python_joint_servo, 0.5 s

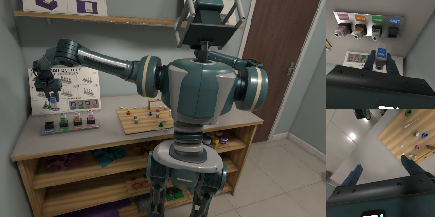R joints 92 14 -81 96 -87 100 -98, 416 3 256, 0 0 -100, 0 100 0, 110. L joints 56 128 -92 79 131 -52 -41, 107 747 188, 29 11 -95, -37 93 -1, 30. Torso joints 442. Base. Camera -767 36 663, 89 11 -44, 17 -98 8
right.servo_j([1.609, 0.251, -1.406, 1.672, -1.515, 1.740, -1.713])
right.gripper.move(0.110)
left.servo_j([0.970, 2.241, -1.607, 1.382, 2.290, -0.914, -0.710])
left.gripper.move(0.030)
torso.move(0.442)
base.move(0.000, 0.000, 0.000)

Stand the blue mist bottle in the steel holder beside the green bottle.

right.servo_j([1.610, 0.250, -1.406, 1.671, -1.515, 1.741, -1.713])
left.servo_j([1.131, 2.098, -1.875, 1.168, 2.369, -0.792, -0.726])
left.gripper.move(0.001)
